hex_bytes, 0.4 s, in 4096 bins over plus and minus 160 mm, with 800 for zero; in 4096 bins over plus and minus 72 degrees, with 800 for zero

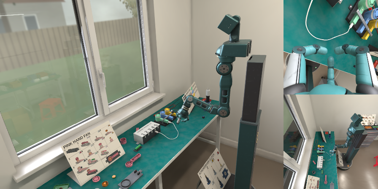R 241 895 1548, -20 89 42, 58 -24 78, 22, tips 0 -19 136, 17 10 137, -17 10 136. Base. Camera 1803, -4 37 93, 100 10 0

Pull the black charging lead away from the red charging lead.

800800800800800800D96800800800800800800800800800B797FF7FF
